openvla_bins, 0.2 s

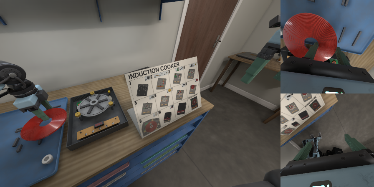R 380 -49 286, 0 76 65, 99 -8 10, 110. L -441 89 443, 0 76 65, -44 -58 68, 59. Base. Camera 1304, 0 -76 -65

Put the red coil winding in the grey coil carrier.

128 128 128 128 128 128 255 157 112 147 128 127 128 113 128 128 128
